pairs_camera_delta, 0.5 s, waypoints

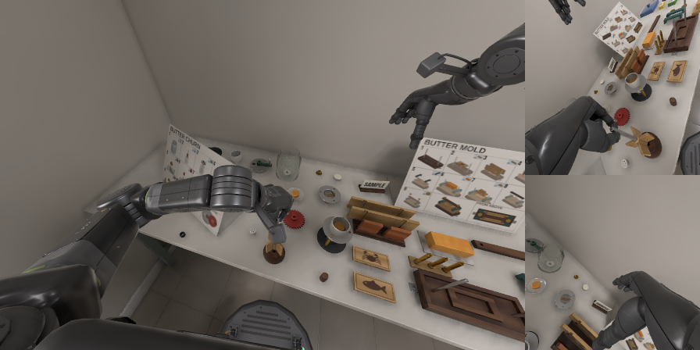R 371 -115 459, 0 70 72, 13 -71 69, 96, tips 15 -12 123, 21 106 124, 4 106 125, -13 107 122, -28 104 102. L 40 123 479, 0 69 72, -79 45 -42, 0, tips 15 -39 124, 16 -56 125, 6 -44 64, -10 -41 57, -22 -41 51. Base. Head 7 46. Camera 653, 0 -70 -72

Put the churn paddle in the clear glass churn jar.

R: position x=+0 y=+0 z=+0 thumb thumb_x=+0 thumb_y=+0 thumb_z=+0 index index_x=+0 index_y=+0 index_z=+0 ring ring_x=+0 ring_y=+0 ring_z=+0 | L: position x=-32 y=-90 z=-10 rotation rx=-0.2 ry=-12.3 rz=-12.4 thumb thumb_x=+1 thumb_y=-12 thumb_z=-5 index index_x=+2 index_y=+11 index_z=-4 middle middle_x=+0 middle_y=-1 middle_z=-2 ring ring_x=-1 ring_y=-1 ring_z=-1 little little_x=+0 little_y=-1 little_z=-1 | head pan=+0.0 tilt=-0.1
